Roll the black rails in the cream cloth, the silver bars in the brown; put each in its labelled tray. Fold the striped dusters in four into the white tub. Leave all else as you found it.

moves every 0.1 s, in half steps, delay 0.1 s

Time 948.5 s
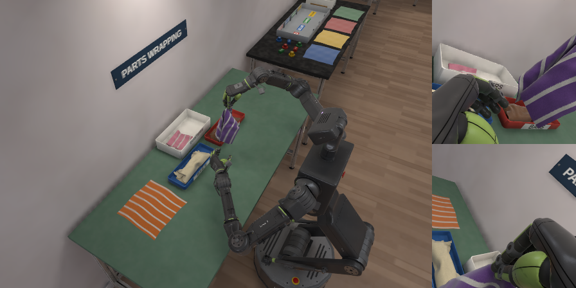C547 R515759549469595492408468475000t513543625i522547624m504552628r487547621l472549609e612758586 L509812517546531583584514448052t515487624i521419625m504420625r487420622l472417610e526813391

R502498499499476503500
R502498499499476503500 L503496498
R502498499498478501500
R502496499498478501500
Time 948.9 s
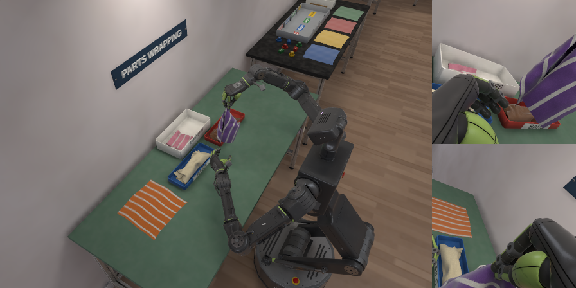C547 R515759549471595486415467459000t513543625i522547624m504552628r487547621l472549609e610761585 L509812517546531583584514448052t515487624i521419625m504420625r487420622l472417610e526813390

R502498499500478500500 L503498501
R502498499500478500500
R503498501498478501500
R502498499499478503500
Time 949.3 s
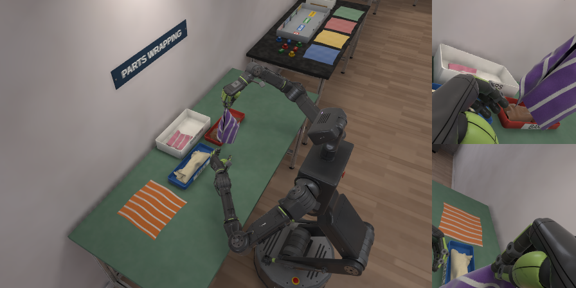C547 R515759549473594481423467446000t513543625i522547624m503552628r487547621l472549609e606762584 L509812517546531583584514448052t515487624i521419625m504420625r487420622l472417610e526813390

R500498500501478502500
R502498499500478500500
R502498499500482500500
R502498499498488501500
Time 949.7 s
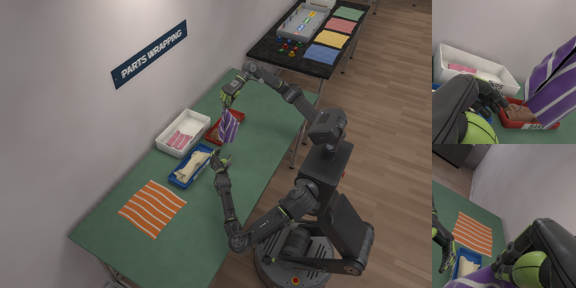C547 R514759548476594476433466434000t513543625i522547624m503552628r487547621l472549609e601763581 L509812517546531583584514448052t515487624i521419625m504420625r487420622l472417610e526813390

hold
hold
hold
hold
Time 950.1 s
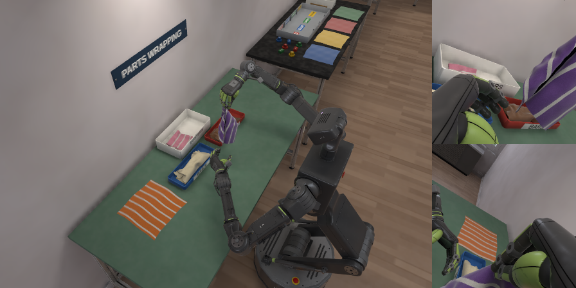C547 R514759548477594474437465430000t513543625i522547624m503552628r487547621l472549609e600764579 L509812517546531583584514448052t515487624i521419625m504420625r487420622l472417610e526813390

hold
R504498502
hold
hold
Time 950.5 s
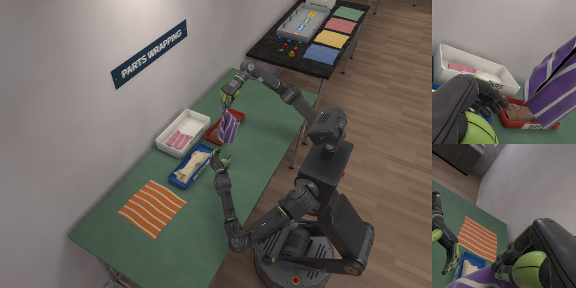C547 R514759548477594474437465431000t513543625i522547624m503552628r487547621l472549609e600764580 L509812516546531583584514448052t515487624i521419625m504420625r487420622l472417610e526813390

hold
hold
hold
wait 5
L496498509503496498500t500496500i500504500m500503500r500504500l500502500
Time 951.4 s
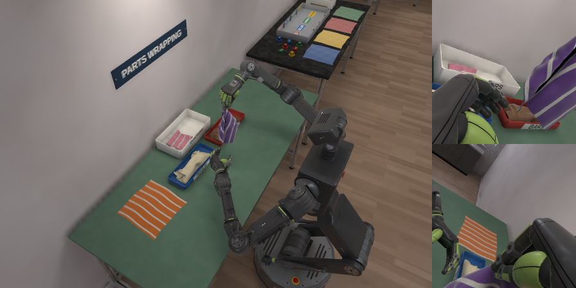C547 R514759548477594474437465431000t513543625i522547624m503553628r487547621l472549609e600764580 L509812517546531583584514448052t515487624i521419625m504420625r487420622l472417610e526813390

L488500519507490496500t500495500i500505500m500505500r500505500l500509500
L483502529510484496500t500495500m500505500r500505500
L481502535511482495500t500496500i500504500m500505500r500505500l500503500
L487504532513480494500t500496500i500504500m500505500r500505500l500502500
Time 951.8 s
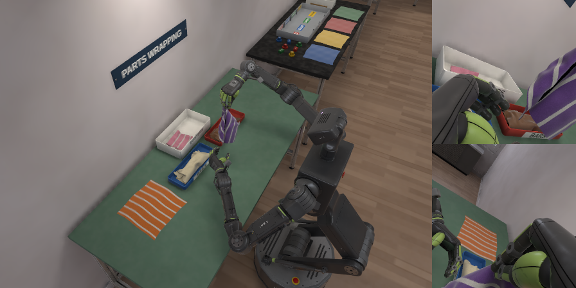C547 R514759548477594474437465431000t513543625i522547624m503553628r487547621l472549609e600764580 L506812521541526587588514454044t515483624i521424625m504424625r487424622l472425610e527820395

L493502527511482495500t500496500i500504500
L500502523507488496500t500499500i501500500m500501500
L506502522t500495499i500502500m500501500
L509502523t499500500i500499500
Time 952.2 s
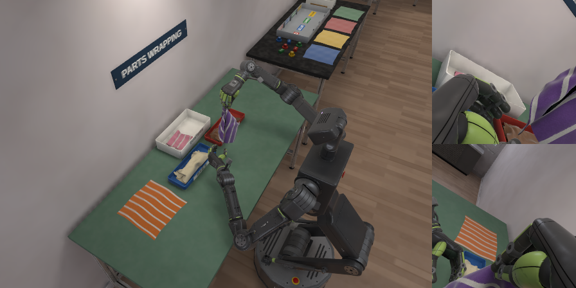C547 R514759549477594474437465431000t513543625i522547624m503553628r487547621l472549609e600764580 L504813527531517593593514466036t515479624i521428625m504428625r487429622l472426610e533834405

L509502523t500494499i500503500m500502500
L510502517t500501500i500499500m500500501
L509500511t501494500i500503500m500501500
Lt500502501i500501500m500499500
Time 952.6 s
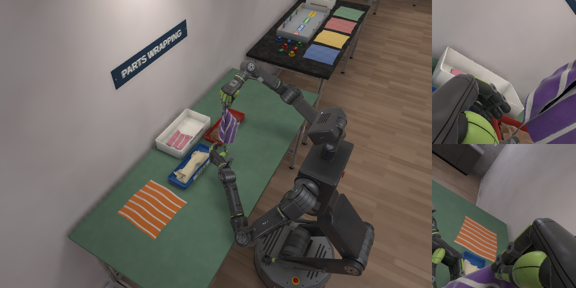C547 R514759549477594474437465431000t513543625i522547624m503553628r487547621l472549609e600764580 L506814532531517593593514466032t515476624i521428625m504429626r487429622l472426610e535837411

L503498501i500501500
hold
hold
hold
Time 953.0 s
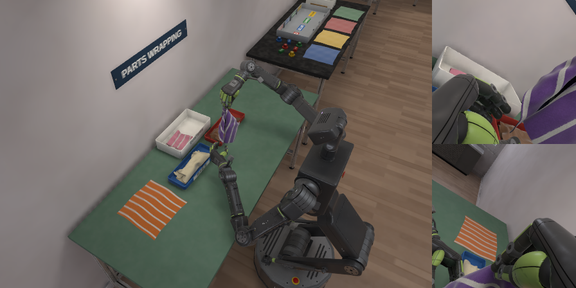C547 R514759549477594474437465431000t513543625i522547624m503553628r487547621l472549609e600764580 L506814533531517593593514467033t515477625i521429625m504429625r487429622l472426610e535838411

hold
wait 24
L504498502
L504500507
L504500510
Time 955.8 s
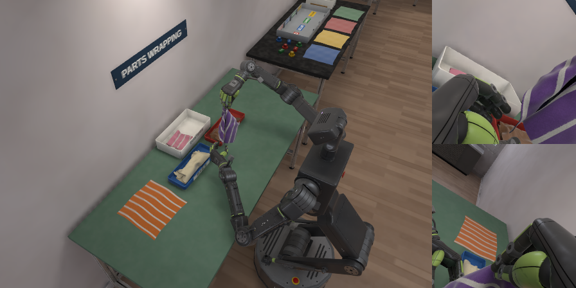C547 R514759549477594474437465431000t513543625i522547624m503553628r487547621l472549609e600764580 L506814533531517593593514466033t515477625i521429625m504429625r487429622l472426610e535838411

L506500513
L508500514
L507500512501500502500
L505500509
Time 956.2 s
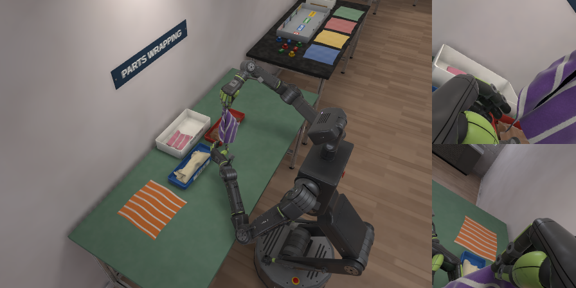C547 R514759549477594474437465431000t513543625i522547624m503553628r487547621l472549609e600764580 L507814536531517593593514466033t515477625i521429625m504429625r487429622l472426610e535839414

L504500507
hold
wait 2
Lt500494500i500504500m500505500r500505500l500504500
hold
